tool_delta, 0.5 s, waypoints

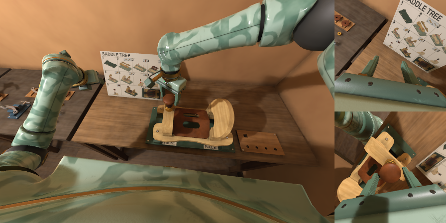R 11 378 317, 0 100 0, -76 0 65, 66. L -353 378 410, -16 79 60, 96 0 27, 62. Base. Camera 653, 0 84 55, 100 0 0

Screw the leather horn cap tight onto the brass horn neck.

R501499501500499384500 L500500500500500500500 B500500500
